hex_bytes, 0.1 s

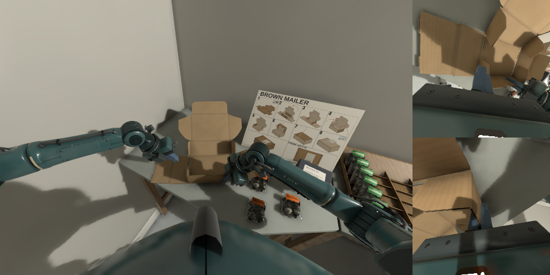R 77 524 307, -41 91 11, 3 13 -99, 3. L -129 453 358, 42 87 25, 90 -44 3, 0. Base. Head 0 43. Camera 561, 0 68 73, 100 0 0

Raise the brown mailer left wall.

8027FD7E48027E4804FFF8206F37817AC8687ECFFF800800800800800
